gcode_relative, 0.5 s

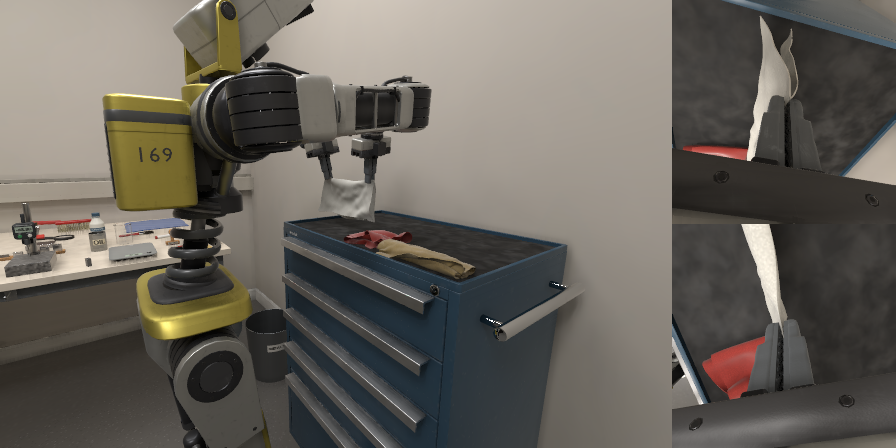R 504 112 556, 13 20 -97, 99 1 14, 3. L 495 326 556, 14 -18 -97, 99 7 13, 3. Base. Camera -117 -626 614, 55 81 -20, 83 -56 0

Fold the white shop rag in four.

T1 G91 G1 X6.8 Y-7.4 Z-14.7 A0.1 B-0.7 C-1.1 S3.8
T2 G91 G1 X8.4 Y-7.4 Z-15.1 A-0.1 B-0.8 C-1.0 S5.2
